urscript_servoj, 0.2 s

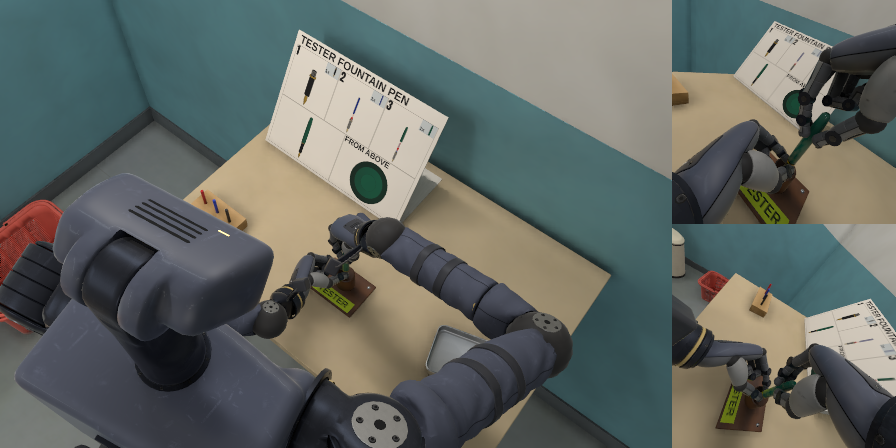R joints 65 29 -95 98 56 -42 17, 487 6 140, 0 -1 -100, 49 87 -1, 5, tips 16 37 123, 23 54 124, 6 60 125, -10 41 57, -22 41 51. L joints 12 22 -66 92 -50 -52 159, 486 12 64, 58 -64 -50, -74 -67 0, 0, tips 15 -38 123, 16 -56 125, 7 -45 63, -10 -43 56, -22 -42 51. Torso joints 860. Base. Camera -85 -262 1274, 47 24 -85, 45 -89 0
servoj([1.1385, 0.5148, -1.6499, 1.7058, 0.9726, -0.7262, 0.2880]) # right
rq_move(242) # right
set_thumb([0.016, 0.037, 0.123]) # right
set_index([0.023, 0.054, 0.124]) # right
set_middle([0.006, 0.060, 0.125]) # right
set_ring([-0.010, 0.041, 0.057]) # right
set_little([-0.022, 0.041, 0.051]) # right
servoj([0.2060, 0.3833, -1.1470, 1.6002, -0.8740, -0.9156, 2.7767]) # left
rq_move(255) # left
set_thumb([0.015, -0.038, 0.123]) # left
set_index([0.016, -0.056, 0.125]) # left
set_middle([0.007, -0.045, 0.063]) # left
set_ring([-0.010, -0.043, 0.056]) # left
set_little([-0.022, -0.042, 0.051]) # left
set_torso([0.860])
set_base([0.000, 0.000, 0.0000])

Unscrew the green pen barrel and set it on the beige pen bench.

servoj([1.2100, 0.4939, -1.7112, 1.5934, 1.4109, -0.6531, -0.2819]) # right
rq_move(255) # right
set_thumb([0.015, 0.046, 0.120]) # right
set_index([0.022, 0.051, 0.123]) # right
set_middle([0.006, 0.055, 0.123]) # right
set_ring([-0.010, 0.042, 0.056]) # right
set_little([-0.021, 0.041, 0.051]) # right
servoj([0.2074, 0.3798, -1.1479, 1.6006, -0.8707, -0.9146, 2.7739]) # left
set_thumb([0.024, -0.072, 0.104]) # left
set_index([0.024, -0.021, 0.104]) # left
set_base([0.000, 0.000, -0.0001])
